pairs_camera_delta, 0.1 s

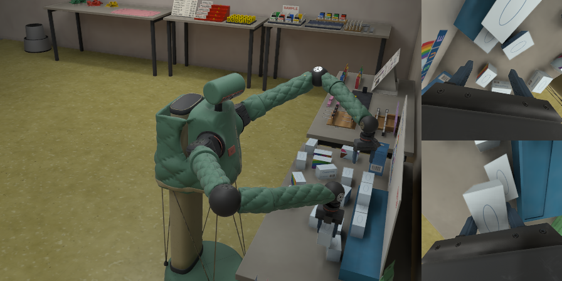R 501 395 1871, -1 89 46, 91 20 -36, 54. L 792 106 2259, 0 89 45, -100 4 -8, 80. Base. Camera 1334, 1 -89 -46

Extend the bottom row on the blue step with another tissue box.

R: position x=+58 y=-1 z=+1 rotation rx=+0.1 ry=-0.7 rz=-0.9 grip=-2 | L: position x=+12 y=-13 z=+63 rotation rx=+0.1 ry=-7.1 rz=-3.6 | base forward=+0 left=+0 turn_left=+0.0
